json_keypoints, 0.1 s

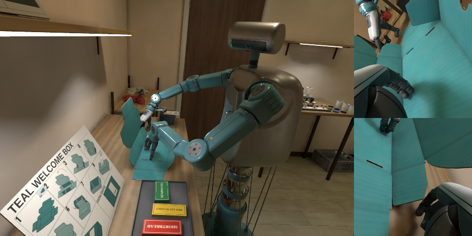R 590 -266 10, 7 -4 -100, 55 84 0, 29, tips 16 16 107, 16 77 108, 6 44 74. L 500 14 16, 19 6 -98, -39 92 -1, 84, tips 14 3 124, 19 -95 125, 4 -95 125. Base. Camera 325 945 611, 4 -93 -38, -99 -7 7
{"right": {"points": [581.8, -260.6, 129.8, 576.7, -286.3, 10.2, 603.6, -245.3, 10.3], "thumb": [15.8, 16.3, 106.8], "index": [16.0, 77.2, 107.7], "middle": [5.8, 43.6, 74.2]}, "left": {"points": [477.8, 6.5, 134.0, 480.0, 62.0, 15.7, 520.2, -33.5, 17.1], "thumb": [13.9, 3.5, 124.2], "index": [18.6, -95.0, 124.9], "middle": [3.8, -95.3, 125.2]}, "base": [0.0, 0.0, 0.000]}

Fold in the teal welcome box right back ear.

{"right": {"points": [536.8, -252.8, 133.6, 535.3, -281.1, 14.5, 561.2, -239.5, 14.3], "thumb": [15.9, 16.3, 106.7], "index": [16.0, 77.0, 107.6], "middle": [6.0, 43.7, 74.5]}, "left": {"points": [476.5, 11.6, 118.0, 478.6, 66.1, -0.3, 517.3, -27.6, 0.6], "thumb": [15.1, 1.4, 124.1], "index": [20.6, -94.5, 125.9], "middle": [3.9, -94.8, 125.2]}}
